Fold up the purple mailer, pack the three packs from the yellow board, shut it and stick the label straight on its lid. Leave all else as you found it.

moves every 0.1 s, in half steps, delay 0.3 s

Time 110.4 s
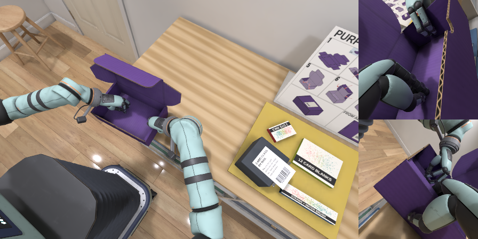C568 R478653303494598521413485548004t513532602i516548604m503549603e513610215 L444657323515599503403515480000t510463601i519461604m502458604e344635310

R499514497519504492500t502506498i499493498m501496498
R500514500i499494498
R500518500t502506499
R500520500
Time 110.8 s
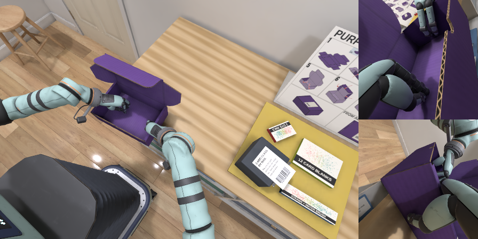C568 R478654303506590543414483547005t513531603i518548604m503549603e510616205 L444657323515599503403515480000t510463601i519461605m502458604e344635311

R500520500t501508497i500495498m500499500
Rt501510497i500494498m500498500
R500518500503498497500
Rt502509497
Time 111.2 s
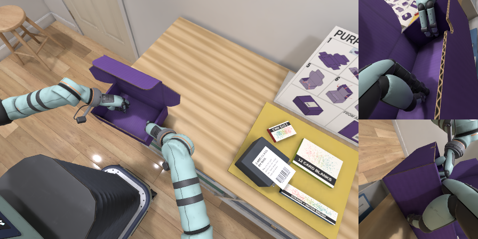C568 R478655303506590544414482548005t512530603i517547604m504549603e509617204 L444657323515599503403515480000t510463601i519461605m502458604e344635311

hold
R500514500t503513495i499492497m500496499
R500506500t504523489i499485493m500493497 L496510501
R501498503t505530483i499480489m500490495 L497506503
R500496513503502499500t505530483 L499504516499502502500
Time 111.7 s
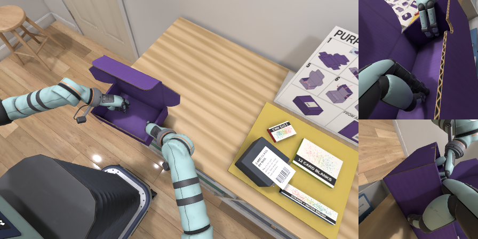C568 R478655303506590544414482547005t512530603i518547604m504549604e509617204 L444657323515599503403515480000t510463601i519461605m502458604e344635311

R500496525503504499500t505530483i499479489m501489495 L499504531499504502500m500500501
R499496535503506499500m501489495 L501506544497506501500e504486520
R497496541503508499500 L502506553500508500500
R499498544503510499500 L503506556500508500500t501492498i499505498m500500501
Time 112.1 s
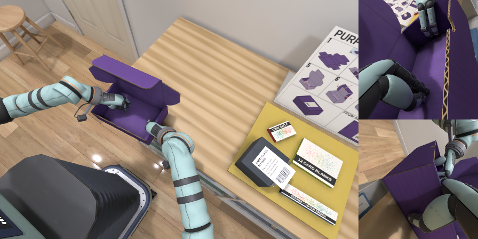C568 R478655305506590543414483548003t512532603i517547604m503549604e509617205 L444657325514599503403514481000t510464602i519461605m503459604e345634312

R499498542503508499500 L505506556500508500500t503479491i498513494m501505498
R499496535503508499500 L505504550500506500500t506468481i496521488m501509495
R499496529 L502504540500504500500t506468480i497520487
R497498516503504499500 L499504523
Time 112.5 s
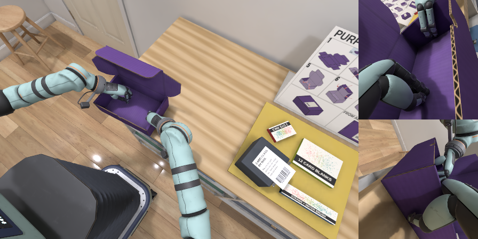C568 R479655314509590543417482553003t512532603i517546604m504549604e508618212 L446657336514599502402514486000t510463602i519462604m503460604e346630317

L499504508500502500500m500510494
Lt506470480
L497504501t507469481
Lt507470481
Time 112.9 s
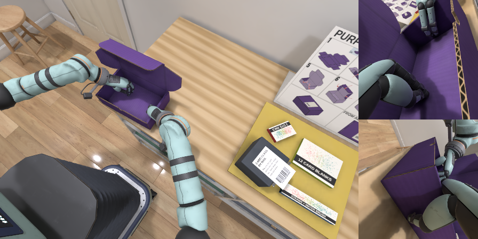C568 R479655319511589544419482556003t511531603i517546604m504549604e506619217 L447657342514599501402514489000t511460602i517464603m505460604e348627321

Lt506473483i499516490m501509495 B501494502
Lt504480488i500512494m500507497 B502482505
Lt502487493i500507497m500504499 B504470508
Lt501495497i502502499m500501501 B506460511
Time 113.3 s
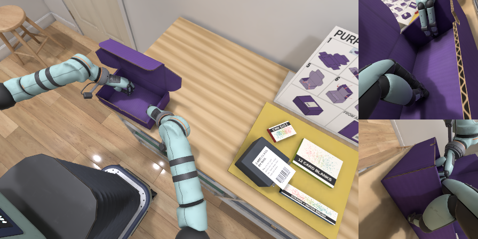C568 R479655319511589544419483556003t511531603i517546604m504549604e506619217 L447657342514599501402514490000t511458602i517464603m503459604e348627321

Lt501502500i505498501m501499502 B507451514
Lt501502500m500499502 B508444516
B509440517
Lt499501499i501498501 B509438518
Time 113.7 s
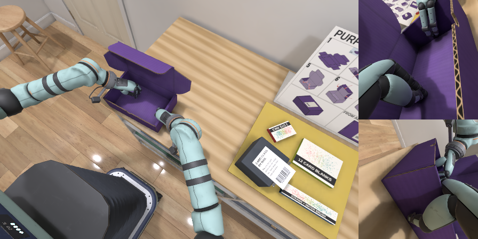C568 R489655315510589544417483554003t512531603i517546604m504549604e517619214 L456657338515599502402515487000t509459602i516462604m502459604e357627315

Lt499501499m499497502 B509439518
B509442517
Lt499501500i501498501 B508448515
B506456512
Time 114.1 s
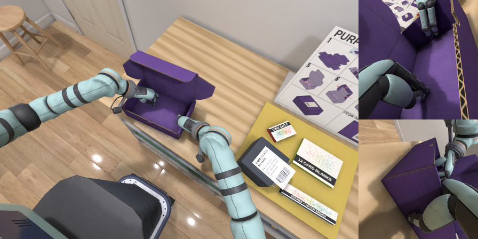C568 R508655309507589544415483549003t512532603i517546604m504549604e541619210 L475657329514599503403515482000t511461601i520461604m502460604e376627302

B505465509
B503476507
B501489504
hold
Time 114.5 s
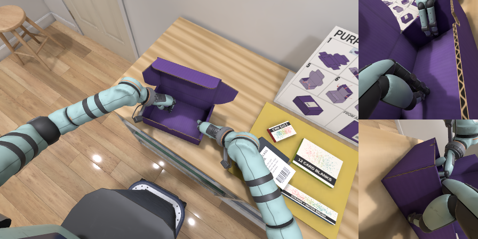C568 R525655304505589545413482545003t511532603i517546604m504549604e563619207 L491657323514599503404514478000t511461601i520461604m502460604e393627291

hold
hold
hold
hold
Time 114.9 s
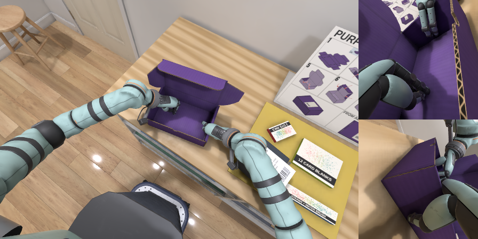C568 R528655303505589545412483545003t511531603i517546604m504549604e569619206 L493657322514599503404515477000t511461601i520461605m502459604e398627288

hold
R500498500500500500500t504521490i500487494m500492496 L500506500500500500500
R500494500t501505498i500497499m500498499 L500514500
R500482500497498503500t500499500i500501500m500501500 L498516499t499501500
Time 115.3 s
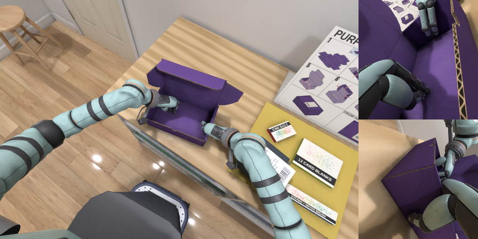C568 R528655303505589545412482545003t511531603i517546604m504549604e569619206 L493657322514599503404515477000t511461601i520461605m502459604e398627288

R500468500489496507500t500499500i499501500m500501500 Lm499496503
R503466503481494513500t500499500i499502500m500502500 Lt500501500
R503474505476490517500t500498500i499502500m500502500
R502476507473490519500t500494500i500506500m500506500
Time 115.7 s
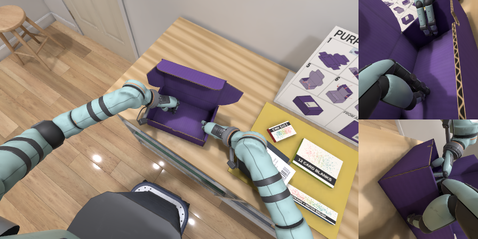C568 R527653303503591542412482544007t512529603i517548604m504550605e569618207 L493657322515599504404515477000t511461601i520461604m502460604e398627288

R502476507473490519500t501494501i500507500
R503470505475492519500 Lt499501500
R505462504479496519500t501501501i501499501m499497500 Li501497501
R515446500490504518500t500505501
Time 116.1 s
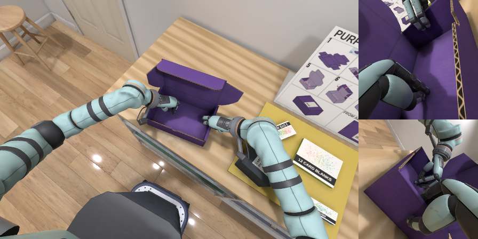C568 R528647304489596525412479542014t512526603i517552605m504554605e571611214 L493657322515599504404515477000t511461601i520461604m502460604e398627288

R528430496501514517500 Lm498496503
R555438492508520515500t500505500i500494500m500496500 Li502497501
R578456493510522516500t500506500i500494500m500496501 Lt499501500
R589466499508522513500t500505500i500494500m500496501
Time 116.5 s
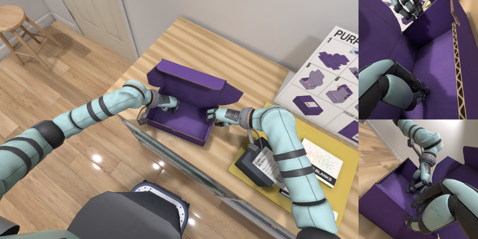C568 R530637304475596514415471545015t512526605i518553606m503553605e572606219 L493657322515599504404515477000t511462601i520461604m502460604e398627288

R588472507507522511500t500505500i500494500m500495500
R573480534506518508500t500505500i500494500m500494500 Lm498495504
R554488561503512505500t500505500m500494500
R528494576t501505498i500495498m500498499 Lt500501500
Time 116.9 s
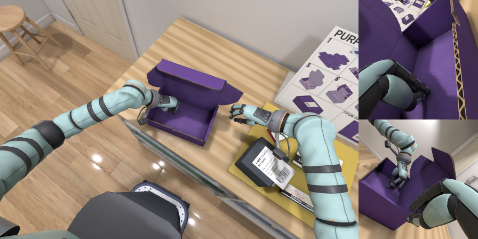C568 R547627303468591525427460556004t513532605i518547606m503549606e577604210 L493657322515599504404515477000t511462601i520462604m502460603e398627288

R503496576501504498500t502517493i499487495m501494497
R462498559t502517493i499488495
R428500536t502513495i498491496
R440498498501502498500t501501500i497499499m500500501
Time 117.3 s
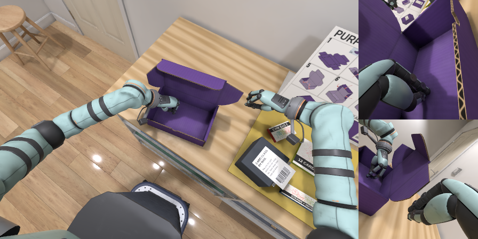C568 R557625316466590529433456560000t512536605i518543606m503543605e574601219 L493657322515599504404515477000t511462600i520462604m502461603e398627288

R467496464e522510459
R480500452t501501499i499498499m499499499
R480504450i500497499m500499499
R473506454500504500500t502509496i500493497m500497498
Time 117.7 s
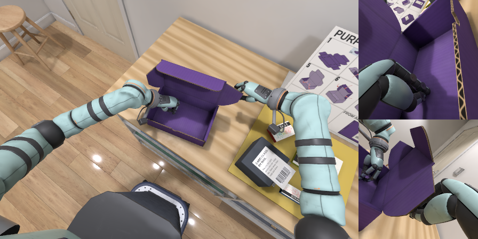C568 R546625320468590530434456561000t511538604i518542605m504543605e571602225 L493657322515599504404515477000t511462600i520462604m502461603e398627288

R467506458500508500500t504522489i498483492m501493496
R460502468499510502500t506533480i496475486m501488493 Lt499501500
R451498482499512502500t507532479m501488493
R446496498500512500500t507530480
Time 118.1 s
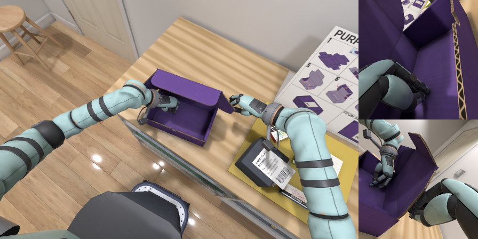C568 R541626310469590531435456563000t511539603i519542605m503543605e576604213 L493657322515599504404515477000t511462600i520462604m502461603e398627288

R449494507500510500500
R466494508t506527482i498483489m501490494
R491496503t504520488i499487493m500492496
R524500497500494500500t502513493i499492497m500495498
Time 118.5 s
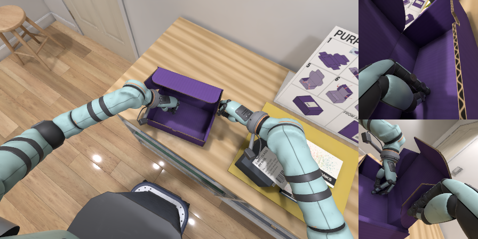C568 R531626307472590534442456569000t511543602i518537604m503542605e577605208 L493657322515599504404515477000t511463600i520462604m502461603e398627288

R554502496500488500500t502505497i502497499m500498499 L495512496497498501500
R565502506498486499500t501497500i503502501m501501501 L489494488497486501500
R560500515500488500500i504502501 L484470478497474501500
R535496509500492500500 L483440476500480500500m500499501
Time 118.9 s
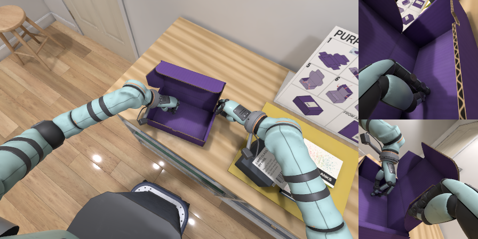C568 R532626307471590533441456567000t509542602i516539604m501543605e577605208 L493657322515599504404515477000t511463600i521462604m502460604e398627288

L480418477501492498500t501495499i499502499m501502498
L477410480501504496500t501506503i500494502m500494501
L469412484502510494500t501526505i500472504m500473502
L446428491502516494500t499542503i500454501m500462501e451468516
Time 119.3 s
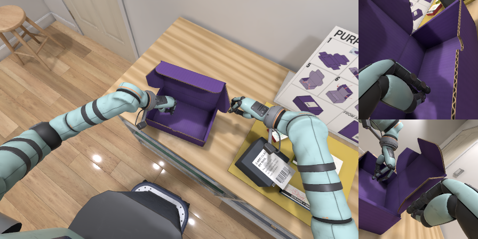C568 R543626309468590530436456563000t511540602i520540605m502543606e577604210 L490648318514599505408515464000t510463600i521460605m501456607e396628286

L425444499499520496500t501541500i498460499m501468499e429468505
L414452506499520496500t501527498m502482498e421462498
L412452514501520496500i498489497m502489497e422456496
L415448523501518498500t501504499e434450498
